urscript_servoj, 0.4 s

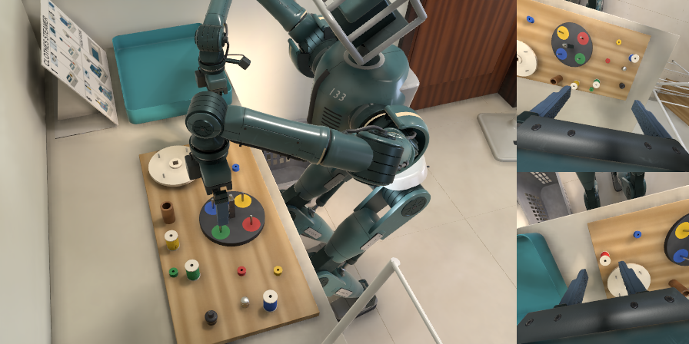R joints 137 33 -119 110 -54 79 -117, 389 -127 171, 0 0 -100, 0 100 0, 56. L joints 140 37 -124 68 -55 104 -156, 493 301 304, 0 0 -100, 0 100 0, 110. Torso joints 261. Base. Camera 602 914 1045, -21 -64 -74, -95 31 0
servoj([2.3929, 0.5820, -2.0812, 1.9249, -0.9399, 1.3716, -2.0412]) # right
rq_move(125) # right
servoj([2.4449, 0.6482, -2.1603, 1.1946, -0.9560, 1.8238, -2.7211]) # left
rq_move(0) # left
set_torso([0.261])
set_base([0.000, 0.000, 0.0000])

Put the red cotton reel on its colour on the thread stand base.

servoj([2.2392, 0.5334, -2.1662, 1.9101, -1.0789, 1.2133, -2.0291]) # right
rq_move(153) # right
servoj([2.4453, 0.6497, -2.1606, 1.1970, -0.9562, 1.8231, -2.7201]) # left
